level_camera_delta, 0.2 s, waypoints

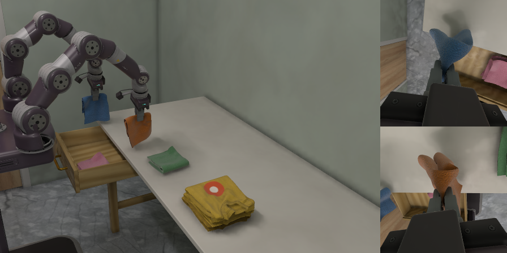R -207 713 1626, -8 96 27, 49 27 -83, 10. L -457 715 1866, -14 95 27, 48 31 -82, 12. Base. Camera 1648, 1 42 91, 100 -3 0

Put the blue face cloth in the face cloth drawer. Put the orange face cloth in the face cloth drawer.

R493498496500500500495 L489503493499500502495 B500500500
